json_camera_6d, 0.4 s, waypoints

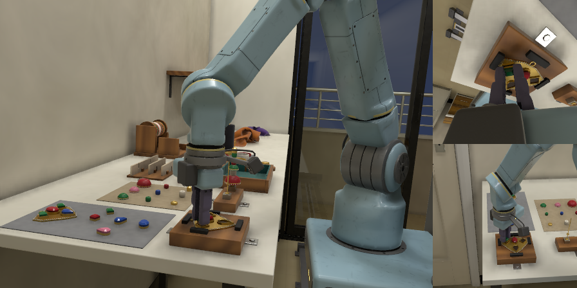R -23 121 604, -5 99 15, -55 -15 82, 12. Camera 253, 5 -99 -14
{"arm": {"position": [-0.023, 0.121, 0.604], "rotation": [-0.836, 0.042, -0.547, -0.547, -0.153, 0.823], "gripper": 0.012}}

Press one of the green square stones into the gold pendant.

{"arm": {"position": [-0.024, 0.134, 0.606], "rotation": [-0.831, 0.043, -0.554, -0.554, -0.152, 0.819], "gripper": 0.000}}
